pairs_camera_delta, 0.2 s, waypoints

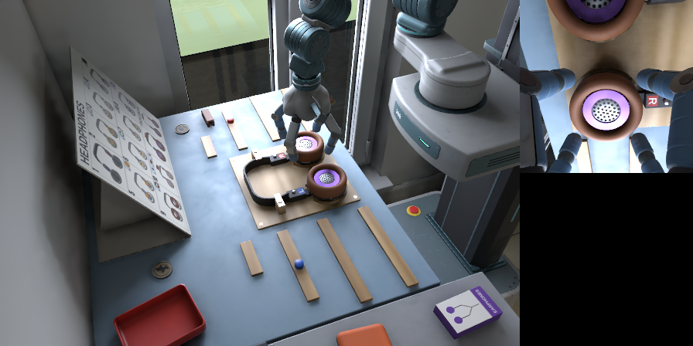R 108 -77 1103, 6 71 70, -86 -32 40, 98, tips 0 -59 157, 58 0 157, 0 58 157, -58 0 157. Camera 768, -5 -71 -70

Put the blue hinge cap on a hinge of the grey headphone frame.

position x=-1 y=-17 z=-16 rotation rx=+0.1 ry=+0.1 rz=-0.1 grip=+1 thumb thumb_x=+0 thumb_y=+0 thumb_z=+0 index index_x=+1 index_y=+0 index_z=+0 middle middle_x=+0 middle_y=+0 middle_z=+0 ring ring_x=-1 ring_y=+0 ring_z=+0
